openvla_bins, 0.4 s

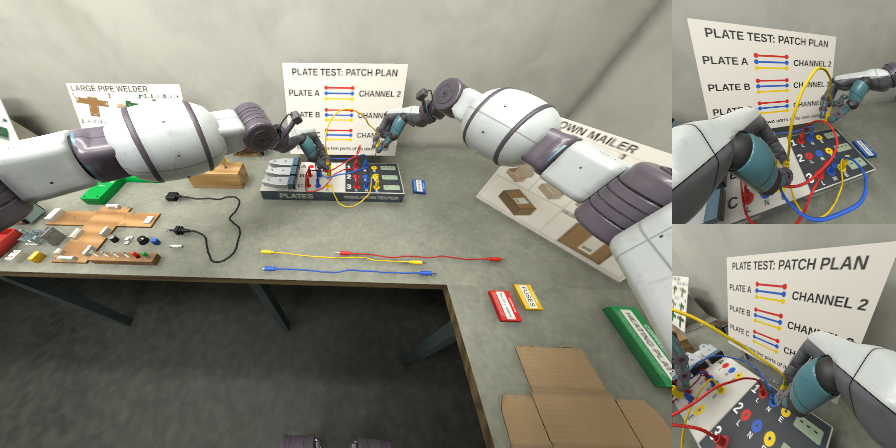R 149 -274 783, -52 68 52, -31 -71 63, 0, tips 21 46 153, 25 71 155, 9 55 79. L -33 -192 716, 58 57 58, -8 75 -65, 0, tips 21 -44 153, 24 -70 154, 9 -56 78. Base. Camera 1352, 0 -63 -78

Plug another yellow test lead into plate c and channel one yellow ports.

128 147 149 128 131 126 0 128 128 128 128 128 128 128 128 128 128 146 151 128 128 128 0 128 128 128 128 128 128 128 128 128 128 128 128
